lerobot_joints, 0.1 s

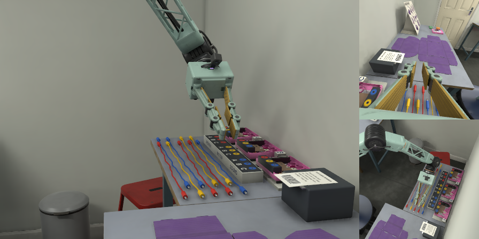R joints -32 61 76 -48 87 -35, 836 201 164, 0 -87 -50, -100 0 0, 20. Torso joints 148. Base. Camera 550 -660 385, 19 96 -21, 98 -19 0
{"j1.pos": -31.5, "j2.pos": 61.4, "j3.pos": 75.8, "j4.pos": -47.9, "j5.pos": 86.6, "j6.pos": -35.5, "grip.pos": 12, "t1.pos": 147.6, "forward.pos": 0.0, "left.pos": 0.0, "turn_left.pos": 0.0}

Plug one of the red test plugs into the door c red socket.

{"j1.pos": -31.5, "j2.pos": 61.3, "j3.pos": 75.8, "j4.pos": -47.9, "j5.pos": 86.7, "j6.pos": -35.5, "grip.pos": 12, "t1.pos": 126.7, "forward.pos": -0.1, "left.pos": 0.1, "turn_left.pos": 0.0}
